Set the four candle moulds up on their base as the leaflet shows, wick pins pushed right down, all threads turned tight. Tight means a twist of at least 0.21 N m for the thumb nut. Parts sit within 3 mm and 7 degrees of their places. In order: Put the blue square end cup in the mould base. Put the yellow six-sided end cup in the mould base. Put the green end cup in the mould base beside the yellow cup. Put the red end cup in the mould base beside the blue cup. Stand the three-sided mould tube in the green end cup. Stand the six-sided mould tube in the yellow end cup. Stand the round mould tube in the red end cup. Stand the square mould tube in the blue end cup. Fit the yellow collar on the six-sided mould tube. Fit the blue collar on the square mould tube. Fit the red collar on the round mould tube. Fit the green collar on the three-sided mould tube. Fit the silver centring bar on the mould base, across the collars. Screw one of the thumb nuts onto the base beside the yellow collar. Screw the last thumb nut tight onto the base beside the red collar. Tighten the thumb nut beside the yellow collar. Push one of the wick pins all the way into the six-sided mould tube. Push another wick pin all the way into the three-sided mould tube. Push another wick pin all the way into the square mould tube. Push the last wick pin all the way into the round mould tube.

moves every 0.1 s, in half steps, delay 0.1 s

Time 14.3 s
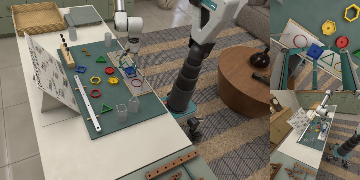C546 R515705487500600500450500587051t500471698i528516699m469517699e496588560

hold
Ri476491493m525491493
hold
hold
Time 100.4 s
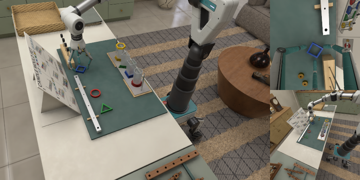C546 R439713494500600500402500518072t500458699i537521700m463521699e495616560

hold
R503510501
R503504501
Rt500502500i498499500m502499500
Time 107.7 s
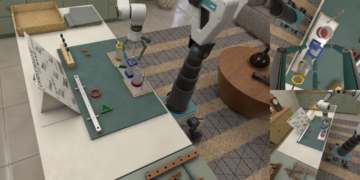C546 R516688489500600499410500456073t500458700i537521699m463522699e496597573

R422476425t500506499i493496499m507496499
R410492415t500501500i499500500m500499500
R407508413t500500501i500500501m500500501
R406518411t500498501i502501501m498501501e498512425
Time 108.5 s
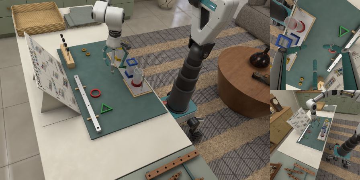C546 R490686465501600500410501456069t500459700i535520700m464520700e495599552

R415564422
R424574428
R436586439
R450590454
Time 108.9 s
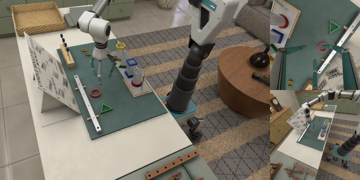C546 R475695453501600500410501456069t500459700i535520700m464520700e497606537

R467586469
R482570483
R493544493
hold
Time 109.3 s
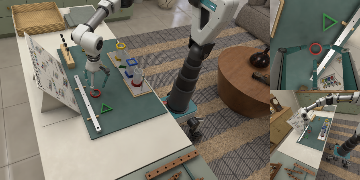C546 R468708446501600500410500456069t500459700i535520700m464520700e500616528

hold
R503504501500500500500
hold
hold
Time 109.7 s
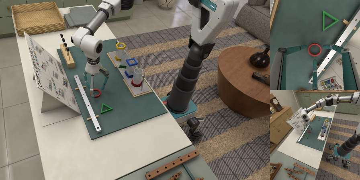C546 R468711446500600499410500456069t500459700i535520700m464520700e500617527

hold
R504512499
R504522499
R504530499
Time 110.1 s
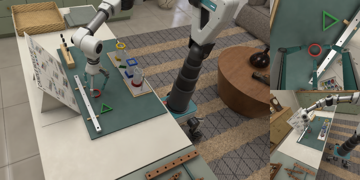C546 R468712446500600499410500456069t500459700i535520700m464520700e500617527

R503528498501500502500
hold
R504510499
hold
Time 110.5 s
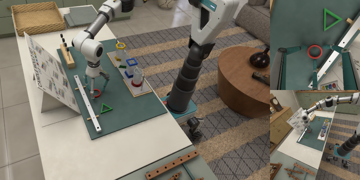C546 R468716446500600500410500456069t500459700i535520700m464520700e501620526

Rt500504500i497498500m503499500
Rt500506500i495497500m505497500
hold
Rt500506500i495497500m505497500
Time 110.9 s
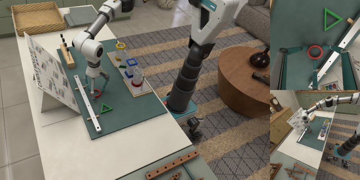C546 R468716446500600500410500456061t500464700i532518700m468519700e501620526

Rt500506500i495497500m505497500
Rt500506500i495497500m505497500
Rt500504499i495497499m505497499
Rt500510497i487493496m513493496
Rt500516495i479488493m521488493
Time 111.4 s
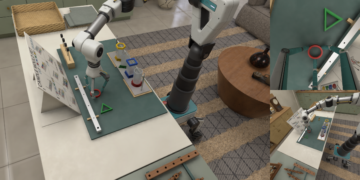C546 R468716446500600500410500456053t500468700i529517700m471517700e501620526

Rt500518495i477487493m522487493
Ri477487493
Rt500516496
Rm522487493
hold
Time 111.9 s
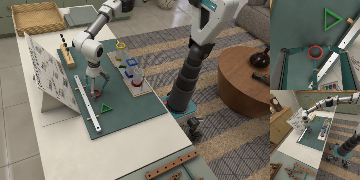C546 R468716446500600500410500456051t500470699i528516700m472517699e501620526

hold
R504474499500504500500
R508446502500508500500
R519412507500518500500
R532392512500526500500
R550384522500536500500e480418547
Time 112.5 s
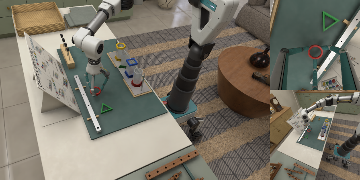C546 R469710446500600500408500460051t500470699i528516700m472517699e500616528

R568384527500542500500
R584394536502546499500i477488493m523488493
R593408539502548499500
R600424542502550499500
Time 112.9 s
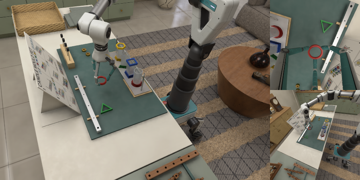C546 R478691450499600500402499480051t500470699i528516700m472517699e497603536

R602436543502550499500
R605448543501550497500
R605458543501550497500
R605470543502550499500
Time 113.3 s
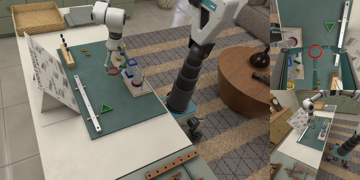C546 R494680457499600500400499507051t500470699i528516700m472517699e496595545

R605482543502552499500
R602492543502552499500e502472525
R599504540502552499500e502476521
R592522538502550499500e500488514
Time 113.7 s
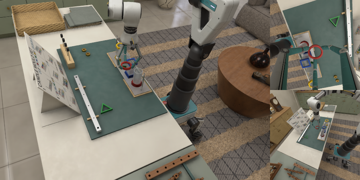C546 R510676464499600500406499534051t500470699i528516700m472517699e496590550

R584536533500548500500e500498507
R564554527502542499500e496512505
R543558517499534498500e496520501
R524546508501522497500
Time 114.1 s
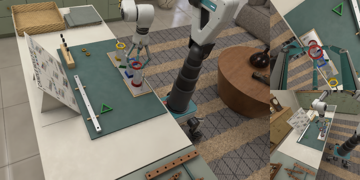C546 R523680469499600500418499558051t500470699i528516700m472517699e496589551

hold
hold
hold
hold
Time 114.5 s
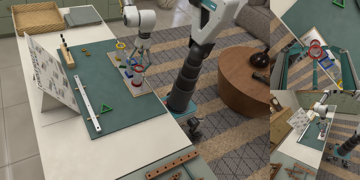C546 R526686470500600500424500565051t500470699i528516700m472517699e496592550

hold
R502504499499500503500
R502510499
R502514499
R502514499499500503500t500515497i476489493m523489494
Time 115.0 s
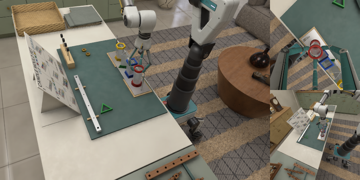C546 R526687470500600500424500565051t500470699i528516700m472517699e496592550

R502514499
R502514499
R504516499
R503516501
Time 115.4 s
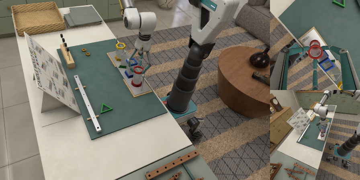C546 R526689470499600500424499565051t500470699i528517700m472517700e496593549

R503514501
R502510499
hold
hold
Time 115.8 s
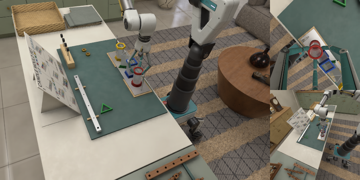C546 R526690470499600500424499565051t500470699i528517700m472517699e496594549

Rt500513497i479489494m521490494
Rt500506499i490495498m510495498
Rt500499500i501500500m500500501
Rt500499500i501501500m499500500
Rt500498500i501501500m499501500
Rt500498500i501501500m499501500
Rt500496500i503502500m497502500
Rt500492500i506503500m494503500
Ri505502500m496502500
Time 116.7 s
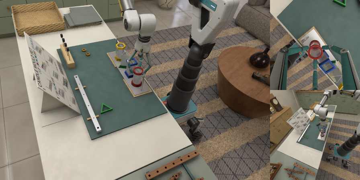C546 R526691470499600500424499565058t500467699i530519700m469519700e496594549

Rm498500500
hold
R504484499
R503462501
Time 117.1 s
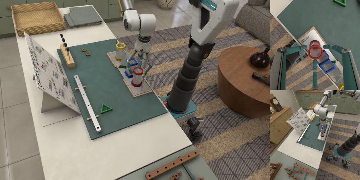C546 R526691470499600500424499565068t500460699i535521700m465520700e496594549

R502432499
R501406497t500501501i499499500m501499500
R483416475500506500500t500505501i496497500m505497500e508452504
R459446445500514500500t500505500
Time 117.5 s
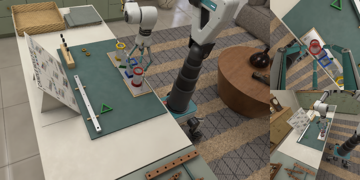C546 R526680470499600500424499565067t500460700i535520700m465520700e496590551

R436484418502520499500t500506500i495497500m505497500
R422510400502520499500t500504500i495497500m504498500
R420526397500520500500t500505499i494497499m506497499
R421536399498518501500t500501500i498499500m502499500
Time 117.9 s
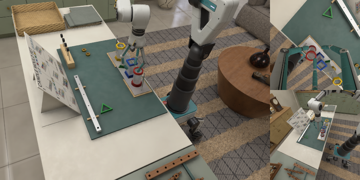C546 R515676458500600501431499572053t500468700i529517700m471516700e497588544

R422544400498518501500
R421548401498518501500
R423556405498516501500
R426562405498516501500
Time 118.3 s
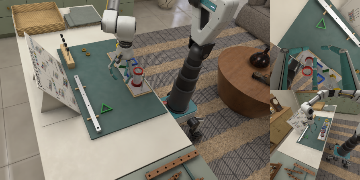C546 R502683442500600501439500579051t500468700i527516700m473516700e499595531

R429570410499516503500
R432578415499516503500
R440588424498516504500
R451598437497514502500
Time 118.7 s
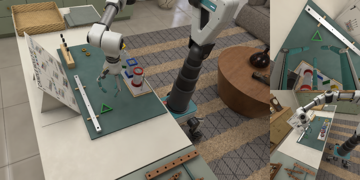C546 R490694428501600501446499584051t500468700i527516700m473516700e505604515

R466596455497512502500
R480586473
R491562487499506503500
hold
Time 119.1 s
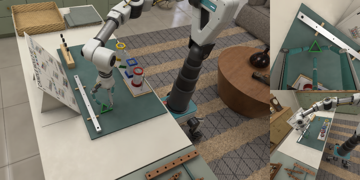C546 R484708421501600500451500587051t500468700i527516700m473516700e512616504

hold
hold
hold
R503502501
hold
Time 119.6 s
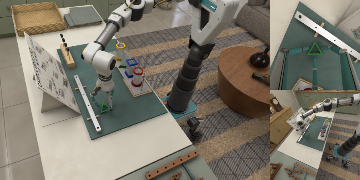C546 R484711420500600500452500588051t500468700i527516700m473516700e513619503

hold
R503512501
R503522501
R503530501500498500500
R502528499
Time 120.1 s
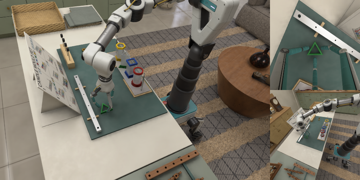C546 R484713421500600500452500588051t500468700i527516700m473516700e513619503

R502520499
hold
hold
R503502501t500503500i497498500m503498500
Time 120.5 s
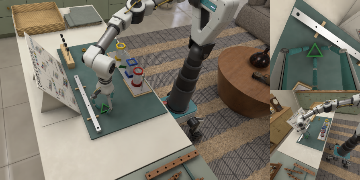C546 R484716420500600500451500587051t500468700i527516700m473516700e514622502

Rt500506500i495497500m505497500
Rm505497500
Rt500506500i495497500m505497500
Rt500506500i495497500m505497500
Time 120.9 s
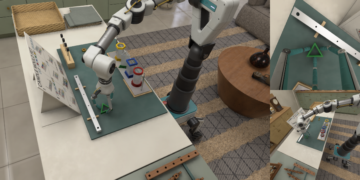C546 R484716421500600500451500587039t500474700i523513700m478513700e514622502

Rt500506500i495497500m505497500
Rt500504498i495497498m506496498
Rt500510496i487492495m514492495
Rt500516494i479488492m522487491
Rt500517495i478487492m522487491
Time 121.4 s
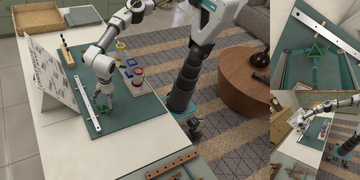C546 R484716421500600500451500587035t500476699i521512700m480512700e514622502

hold
Rm521487492
Ri478488492
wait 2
R503476505500504500500
R505450511500506500500
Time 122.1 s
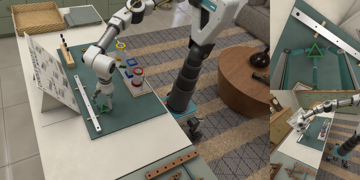C546 R484716421500600500451500587034t500477699i521512699m480512700e514622502

R510420534500510500500
R517404558500514500500e443416576
R525402584500518500500
R529410606500522500500
